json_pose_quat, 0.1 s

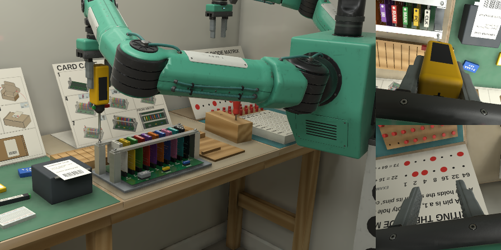R 683 -362 347, 0 0 -100, 21 98 0, 50. L 588 401 276, 0 1 -100, 27 96 1, 42. Base. Camera -333 1298 549, 54 -79 -29, -82 -58 3
{"right": {"position": [0.683, -0.362, 0.347], "rotation": [0.002, -0.106, -0.994, 0.002], "gripper": 0.050}, "left": {"position": [0.588, 0.401, 0.276], "rotation": [0.000, -0.136, -0.991, -0.007], "gripper": 0.042}, "base": [0.000, 0.000, 0.000]}

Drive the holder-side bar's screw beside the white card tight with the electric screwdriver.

{"left": {"position": [0.588, 0.402, 0.270], "rotation": [0.003, -0.136, -0.991, -0.003], "gripper": 0.032}}
